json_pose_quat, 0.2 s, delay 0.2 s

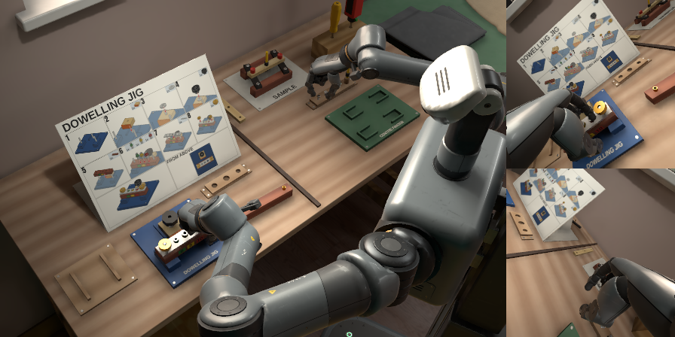R 441 -399 125, 0 0 -100, 100 5 0, 14, tips 17 25 123, 25 67 125, 6 44 75, -13 40 67. L 508 137 89, 1 0 -100, -92 39 -1, 20, tips 17 -20 123, 26 -71 125, 6 -43 75, -13 -40 67. Base. Camera 56 770 1226, 29 -58 -76, -89 -46 1
{"right": {"position": [0.441, -0.399, 0.125], "rotation": [0.001, 0.687, 0.726, 0.000], "gripper": 0.014, "thumb": [0.017, 0.025, 0.123], "index": [0.025, 0.067, 0.125], "middle": [0.006, 0.044, 0.075], "ring": [-0.013, 0.040, 0.067]}, "left": {"position": [0.508, 0.137, 0.089], "rotation": [0.002, -0.553, 0.833, -0.002], "gripper": 0.020, "thumb": [0.017, -0.020, 0.123], "index": [0.026, -0.071, 0.125], "middle": [0.006, -0.043, 0.075], "ring": [-0.013, -0.040, 0.067]}, "base": [0.000, 0.000, 0.000]}

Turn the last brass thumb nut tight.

{"right": {"position": [0.442, -0.400, 0.125], "index": [0.026, 0.067, 0.125], "middle": [0.006, 0.044, 0.074], "ring": [-0.013, 0.040, 0.066]}, "left": {"position": [0.519, 0.106, 0.086], "rotation": [0.002, -0.553, 0.833, -0.001], "gripper": 0.021, "index": [0.026, -0.072, 0.125], "middle": [0.006, -0.043, 0.074]}}
